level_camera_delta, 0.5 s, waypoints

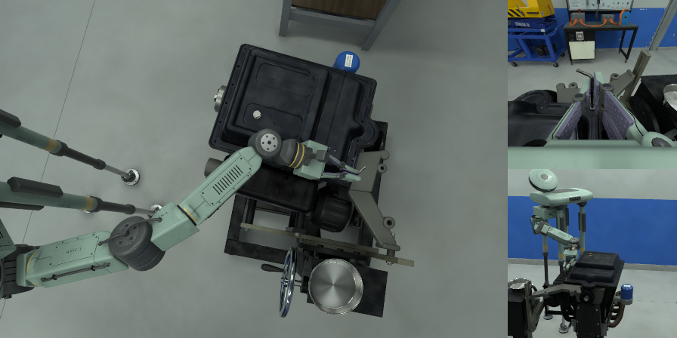R 249 863 133, 92 31 -25, -26 0 -97, 4. Camera 1885, 0 99 17, 100 0 0

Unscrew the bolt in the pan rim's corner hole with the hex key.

R500505499500490501496
